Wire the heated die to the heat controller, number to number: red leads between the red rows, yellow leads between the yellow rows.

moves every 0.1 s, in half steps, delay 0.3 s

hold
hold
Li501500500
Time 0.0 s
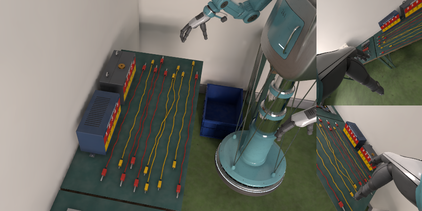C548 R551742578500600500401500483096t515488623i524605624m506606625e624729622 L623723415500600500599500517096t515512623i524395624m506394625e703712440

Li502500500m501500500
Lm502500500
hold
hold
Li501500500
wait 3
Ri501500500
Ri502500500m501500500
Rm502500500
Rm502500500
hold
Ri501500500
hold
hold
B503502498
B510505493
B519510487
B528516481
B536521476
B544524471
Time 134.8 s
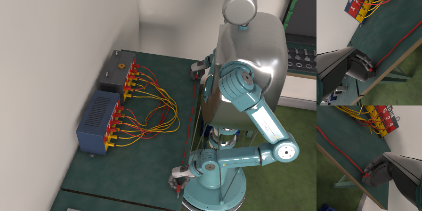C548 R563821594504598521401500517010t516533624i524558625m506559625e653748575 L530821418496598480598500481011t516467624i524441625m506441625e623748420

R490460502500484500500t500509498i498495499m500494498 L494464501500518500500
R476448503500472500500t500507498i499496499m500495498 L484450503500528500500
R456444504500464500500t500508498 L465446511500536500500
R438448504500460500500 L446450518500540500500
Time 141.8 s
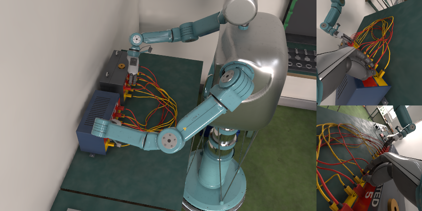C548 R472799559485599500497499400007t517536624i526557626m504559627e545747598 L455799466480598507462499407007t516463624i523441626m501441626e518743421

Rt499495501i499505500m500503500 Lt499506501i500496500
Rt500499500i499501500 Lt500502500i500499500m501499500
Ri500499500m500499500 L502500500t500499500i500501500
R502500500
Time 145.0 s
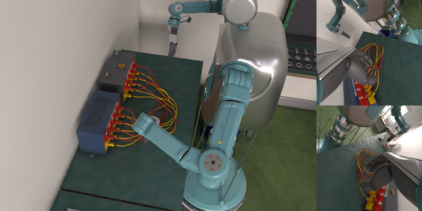C548 R524774593485599500497499400045t515517624i524577625m506577625e596729637 L497774450480598507463499407044t515483624i524423625m506423625e549724382

hold
hold
hold
hold
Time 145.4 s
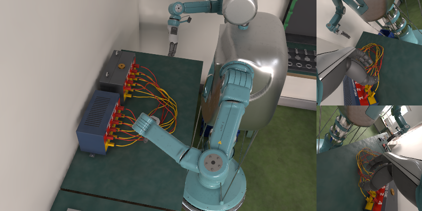C548 R524774593485599500497499400045t515517624i524577625m506577625e596730637 L497774450480598507463499407044t515483624i524423625m506423625e549724382

done
